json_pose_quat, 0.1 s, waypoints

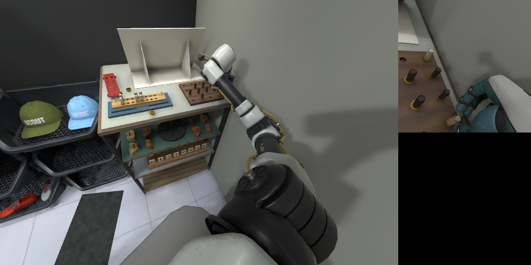R 454 -624 72, 2 -5 -100, 31 -95 5, 15, tips 15 32 125, 24 62 126, 7 62 126, -9 40 65, -21 39 59. Base. Head -46 45. Camera 108 -64 456, 40 -51 -76, -71 -70 9
{"arm": {"position": [0.454, -0.624, 0.072], "rotation": [0.025, 0.987, 0.157, 0.006], "gripper": 0.015, "thumb": [0.015, 0.032, 0.125], "index": [0.024, 0.062, 0.126], "middle": [0.007, 0.062, 0.126], "ring": [-0.009, 0.040, 0.065], "little": [-0.021, 0.039, 0.059]}, "base": [0.000, 0.000, 0.000], "head": [-0.800, 0.779]}

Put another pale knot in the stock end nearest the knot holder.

{"arm": {"position": [0.454, -0.624, 0.056], "gripper": 0.005, "thumb": [0.015, 0.037, 0.125], "index": [0.024, 0.057, 0.126], "middle": [0.007, 0.056, 0.126]}, "head": [-0.783, 0.781]}
